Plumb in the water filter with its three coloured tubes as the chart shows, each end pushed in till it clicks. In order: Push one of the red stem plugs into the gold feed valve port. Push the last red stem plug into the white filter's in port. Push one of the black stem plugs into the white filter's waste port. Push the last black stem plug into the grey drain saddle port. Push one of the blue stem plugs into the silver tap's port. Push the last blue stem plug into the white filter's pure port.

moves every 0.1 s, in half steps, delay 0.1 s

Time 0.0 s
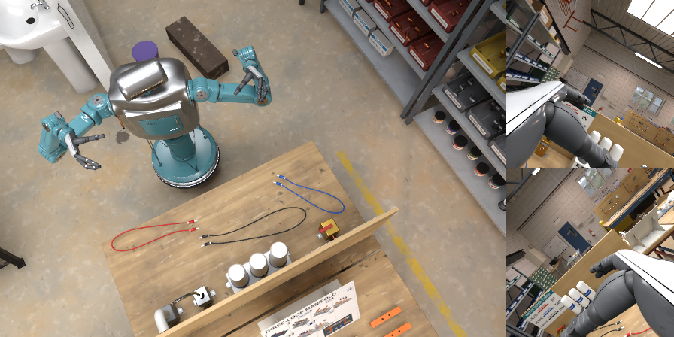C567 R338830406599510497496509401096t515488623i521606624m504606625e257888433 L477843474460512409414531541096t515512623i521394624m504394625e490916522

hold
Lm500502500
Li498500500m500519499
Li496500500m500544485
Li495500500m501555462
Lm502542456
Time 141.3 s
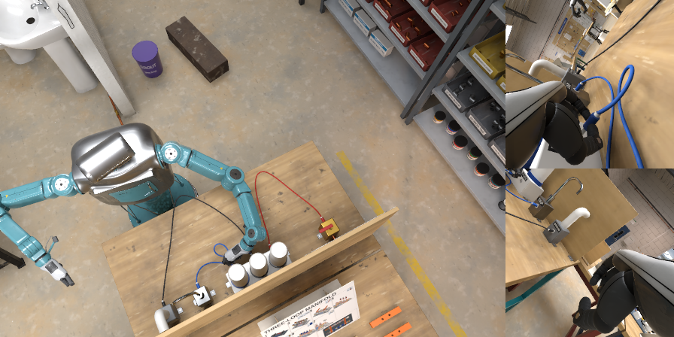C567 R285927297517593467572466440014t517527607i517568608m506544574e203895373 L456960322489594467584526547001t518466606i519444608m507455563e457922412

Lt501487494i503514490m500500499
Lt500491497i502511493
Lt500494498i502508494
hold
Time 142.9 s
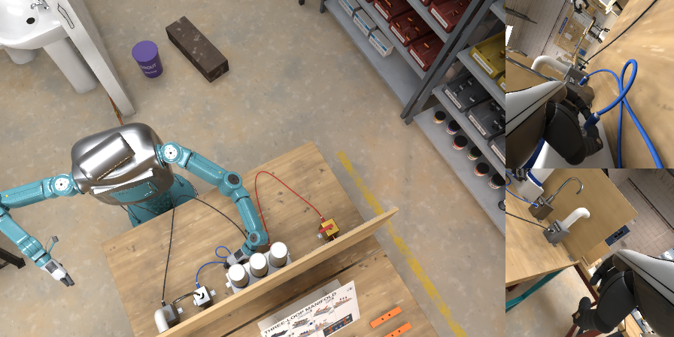C567 R285927297517593467572466440014t517527607i517568608m506544574e203895373 L458961317491593465584526547002t518467607i520444608m507455562e454921405

L502500498t501492496
Lt501490495i501510494
Lt501488494i501511493
L502500498t501486493i502513492
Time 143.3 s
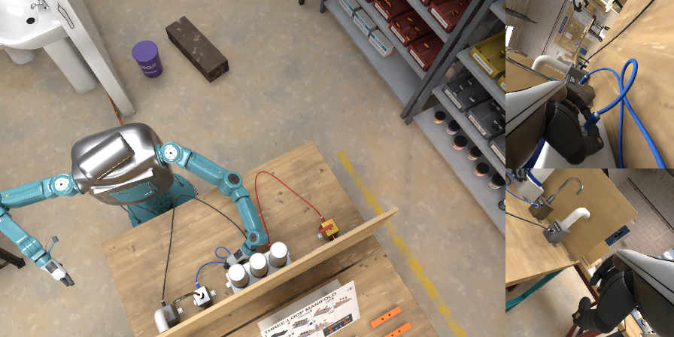C567 R285927297517593467572466440014t517527607i517568608m506544574e203895373 L458961317492593464584526547002t518467607i520444608m507455562e454922406

L503500494t501485492i501515491
L505500491t501484492
Li503515490
Lt501489495i502511494
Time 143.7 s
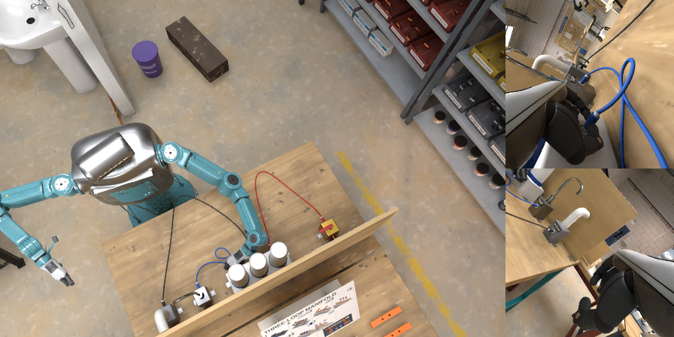C567 R285927297517593467572466440014t517527607i517568608m506544574e203895373 L459961316491593464584526547001t518466606i520444608m507455562e454921404

L502500500t500497499i500504499
Lt500501500i497500500
Lt500502500i494498499
Lt500502500i498499499
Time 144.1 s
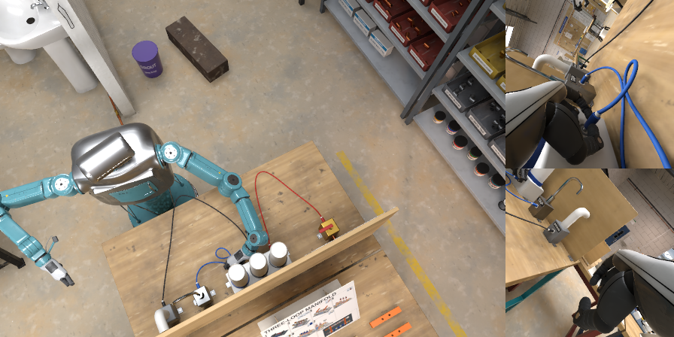C567 R285927297517593467572466440014t517527607i517568608m506544574e203895373 L459961316492593464584526547003t518467606i520442609m507455562e454921404

Lt500503500i499498499
Lt500505501i499497499
Lt500503500i499497499
Lt500500499
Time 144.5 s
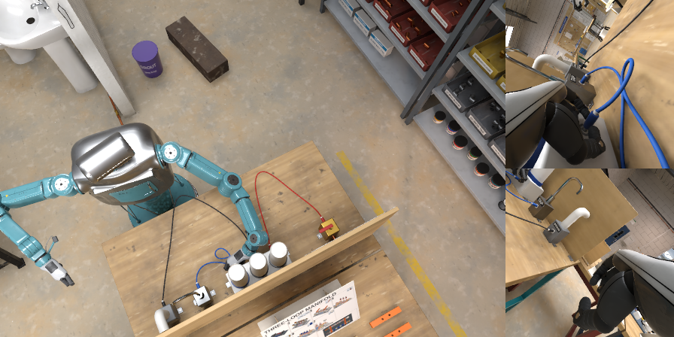C567 R285927297517593467572466440014t517527607i517568608m506544574e203895373 L459961316492593464584526547009t518471607i518439608m507455562e454921404

Lt500498499
hold
L500500500i501501500
hold
L497500505
L495500507
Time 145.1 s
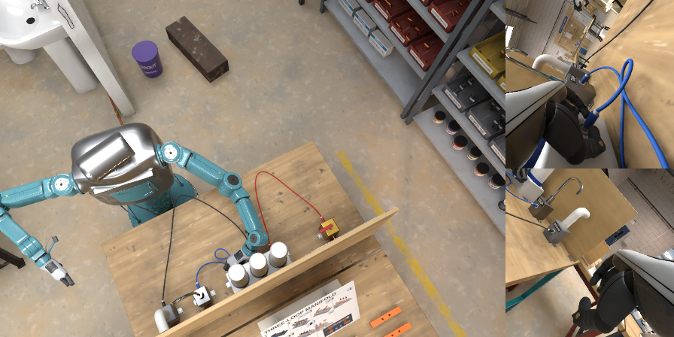C567 R285927297517593467572466440014t517527607i517568608m506544574e203895373 L459961316492593464584526547008t518470606i519438608m507455562e454921404

L495502509
L495502509
hold
hold
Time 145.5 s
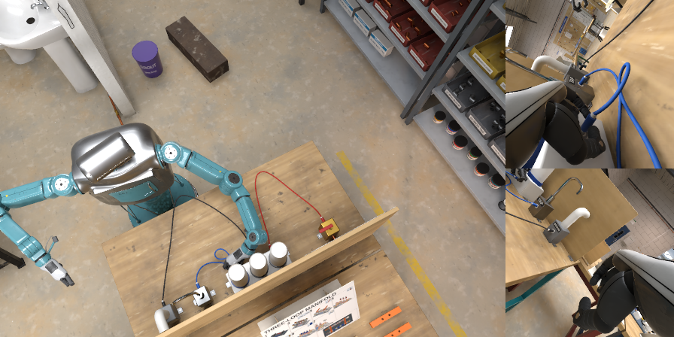C567 R285927297517593467572466440014t517527607i517568608m506544574e203895373 L458961317492593464584526547008t518470606i519439608m507455562e455922407

Lt499500500i499500500m500501503
Lt499495500m499502512
hold
Lm500500508
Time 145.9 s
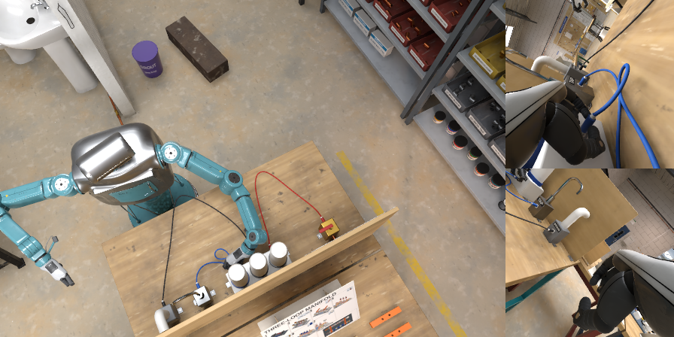C567 R285927297517593467572466440014t517527607i517568608m506544574e203895373 L458961317492593464584526547006t518469606i518439608m506456566e455922407

Lt500497500
Lt500501500
Lt501497498i501506498m500500499
Lt501491494i502511494m500500497
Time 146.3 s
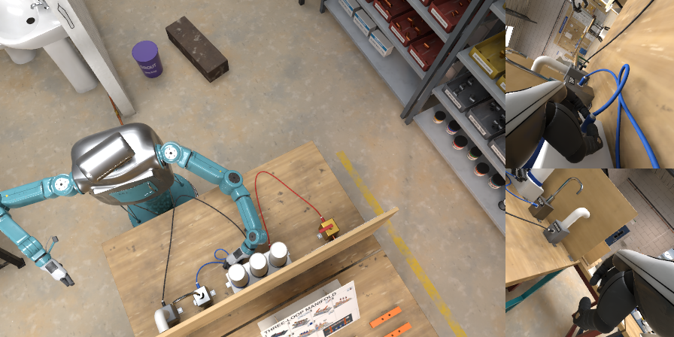C567 R285927297517593467572466440014t517527607i517568608m506544574e203895373 L458961317492593464584526547003t517465606i518438608m506457574e455922407

Lt502487493i503514492
Lm500500497
Lt501487494i502513494m500500497
Lm500500497
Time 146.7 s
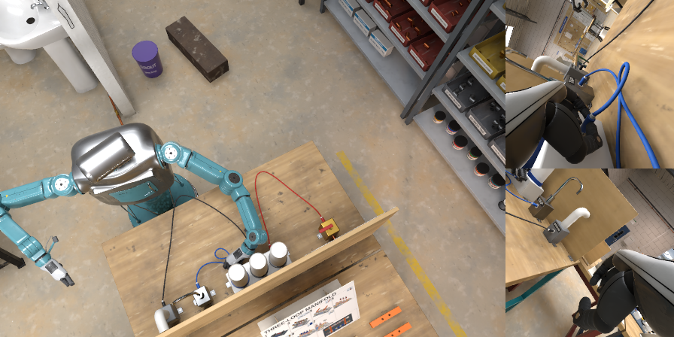C567 R285927297517593467572466440014t517527607i517568608m506544574e203895373 L458961317492593464584526547000t518464605i520441607m507457571e455922407

Li502513493m500500497
L500500500t502487493m500500497
L502500500494504497500t502486492i503514491m500500497
L504502497485510492500t502485492i503515491m500500497
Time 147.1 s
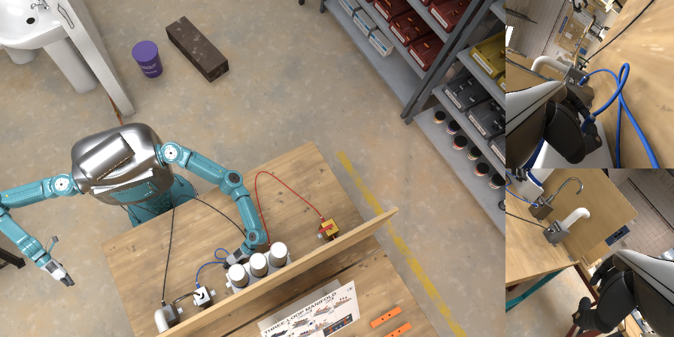C567 R285927297517593467572466440014t517527607i517568608m506544574e203895373 L458961317492593464584526547000t518464605i518441607m507457567e455922407

L505502495482510490500
L505502493485508492500m500499498
L507500491
L510500488
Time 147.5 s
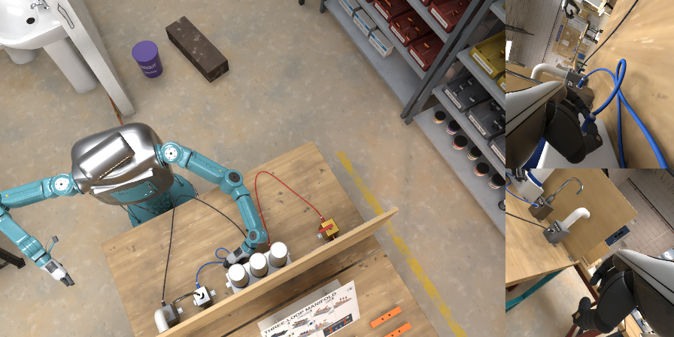C567 R285927297517593467572466440014t517527607i517568608m506544574e203895373 L458961317494589455588526539000t519463605i519441607m507456564e455924409

L512498484
L514500484
L514500484
hold
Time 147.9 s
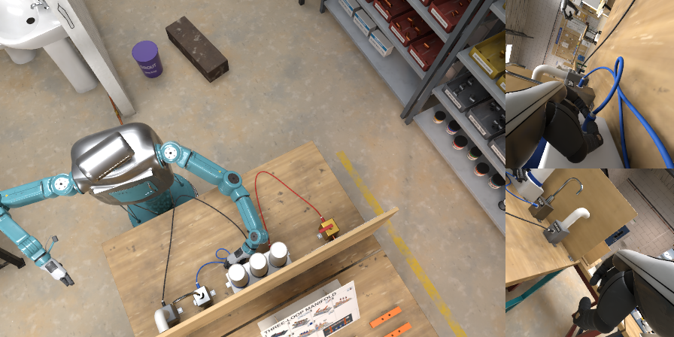C567 R284927297517593467572466440014t517527607i517568608m506544574e203895373 L459961315494588454589526538000t520463605i519441607m507456563e454923406

hold
hold
L503500495
L498500500
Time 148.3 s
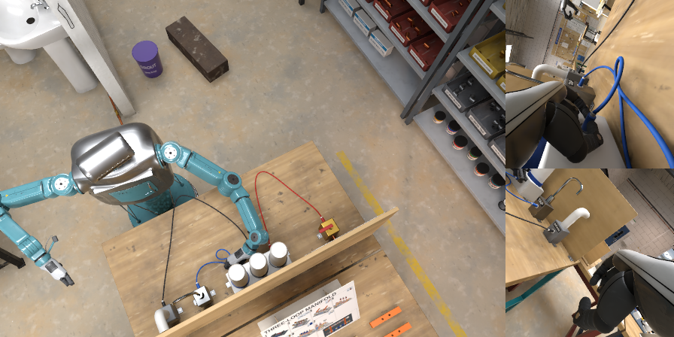C567 R284927297517593467572466440014t517527607i517568608m506544574e203895373 L459961315494588454589526537000t520463605i520441607m507456563e454923405

L495500505t500487493i502514492m500499499
L495500507
hold
L497500505
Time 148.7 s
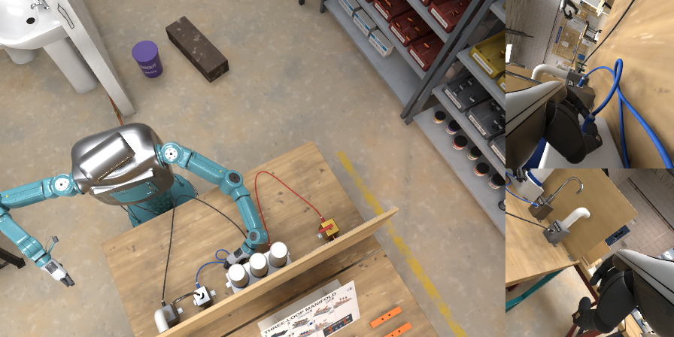C567 R285928297517593467572466440014t517527607i517568608m506544574e203895373 L459961316494588453589526538000t518463605i518441607m507455562e455924408

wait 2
L498500502t501490494i502511494
L498500500t501496498i501504498
L500500498t500501500i500499500
L500496500t500501500
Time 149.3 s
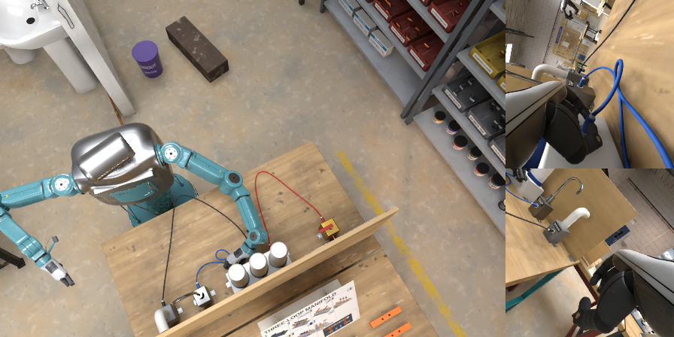C567 R285927297517593467572466440014t517527607i517568608m506544574e203895373 L459961316494588454589526538001t518464605i518441608m507455562e454924408

L497480505t500502500i500498500
L494460513t500499500i500501500e515484524
L489450520t500502499i500498499e519480534
L486452528500498500500t499508500i499492499m500501504e520482542
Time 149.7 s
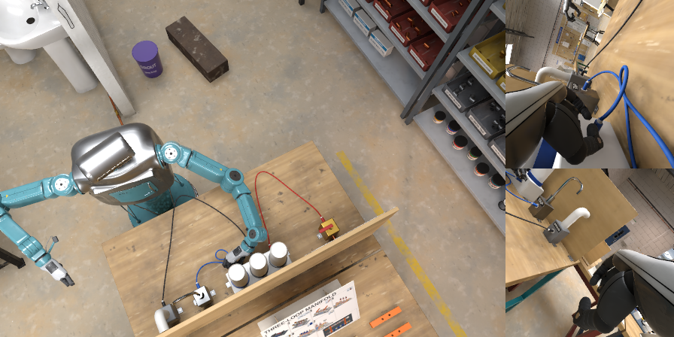C567 R285927297517593467572466440014t517527607i517568608m506544574e203895373 L458955317494588454589526538003t518466606i518439608m507455562e456922410

L476452544503490506500t498513501i498486500m500502507
L466448561507484509500t497518504i497483503m500501508
L460448572509482509500t497513507i498486506m500501507
L458450575510480511500t497511506i499491506m500500505
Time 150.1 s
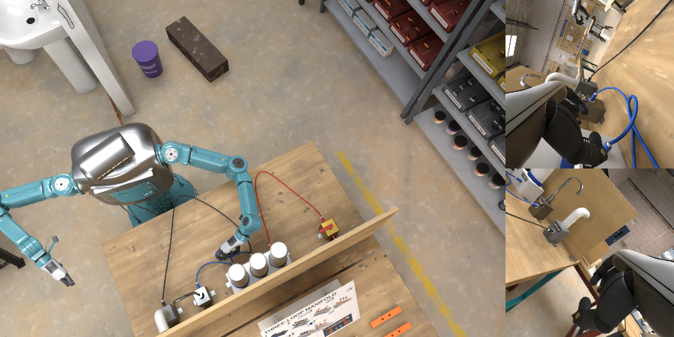C567 R285927297517593467572466440014t517527607i517568608m506544574e203894373 L452945328495590456584527547026t516481608i516424609m507456570e461918423

L458452575510480511500t498506504
L460452574510482511500
L460452572510482511500t500501501m500500501
L461456568510482511500t502500500
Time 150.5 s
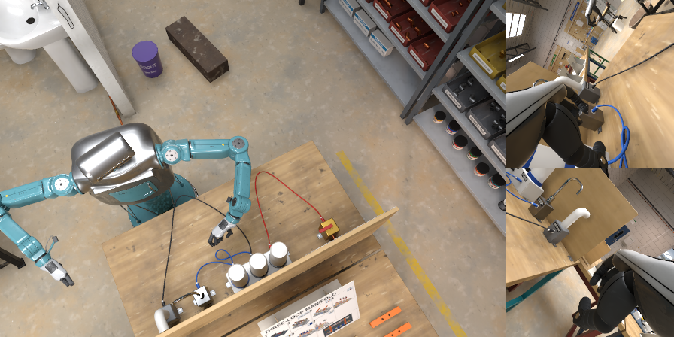C567 R285927297517593467572466440014t517527607i517568608m506544574e203894373 L443934344495592462574529561037t513489613i515417614m507456574e464907443

L474472544507488507500
hold
hold
hold
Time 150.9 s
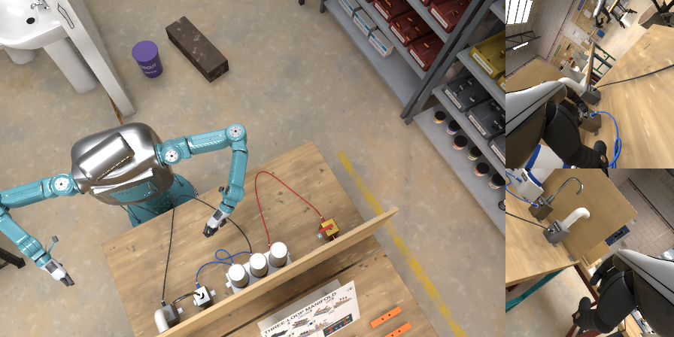C567 R285927297517593467572466440014t517527607i517568608m506544574e203894373 L439929352494594465568529567036t515489613i515417614m507457574e462897454

hold
hold
hold
hold
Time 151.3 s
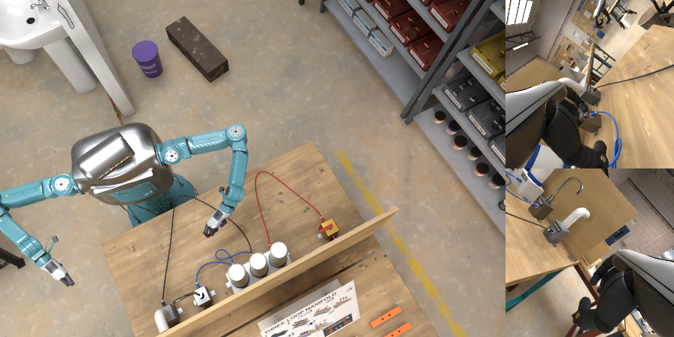C567 R285927297517593467572466440014t517527607i517568608m506544574e203894373 L439929352494594465568529567036t515489613i515417614m507457574e462897454

hold
hold
hold
hold
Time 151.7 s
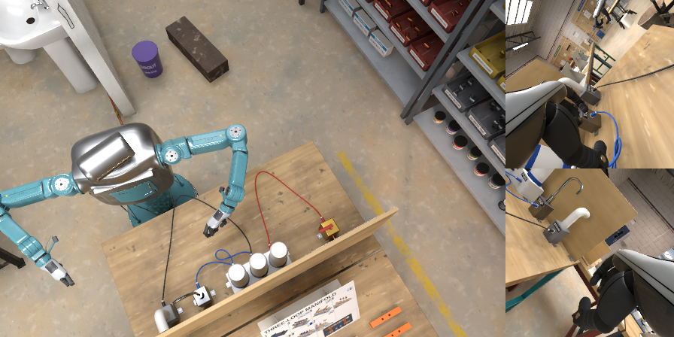C567 R285927297517593467572466440014t517527607i517568608m506544574e203894373 L439929352494594465569529567036t515489613i515417614m507457574e462897454

hold
hold
hold
hold
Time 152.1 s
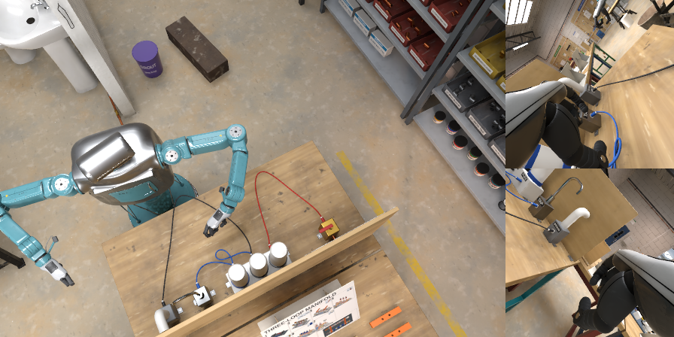C567 R285927297517593467572466440014t517527607i517568608m506544574e203894373 L439929352494594465569529567036t515489613i515417614m507457574e462897454

done
